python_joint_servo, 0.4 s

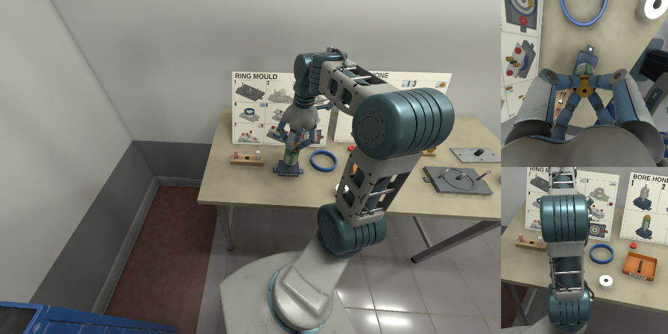R joints 58 -55 2 104 -1 75 -137, 476 -155 156, 0 0 -100, -70 71 0, 25, tips 0 -22 155, 22 0 156, 0 22 156, -22 0 155. Torso joints 485. Camera 14 141 653, 62 -18 -77, -28 -96 0
arm.servo_j([1.012, -0.963, 0.027, 1.809, -0.018, 1.307, -2.385])
arm.gripper.move(0.025)
arm.move_thumb(0.000, -0.022, 0.155)
arm.move_index(0.022, 0.000, 0.156)
arm.move_middle(0.000, 0.022, 0.156)
arm.move_ring(-0.022, 0.000, 0.155)
torso.move(0.485)

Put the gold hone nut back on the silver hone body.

arm.servo_j([0.964, -0.906, 0.009, 1.835, 0.000, 1.300, -1.984])
arm.gripper.move(0.010)
arm.move_thumb(0.000, -0.014, 0.151)
arm.move_index(0.004, 0.003, 0.147)
arm.move_middle(0.001, 0.002, 0.146)
arm.move_ring(-0.004, 0.003, 0.146)
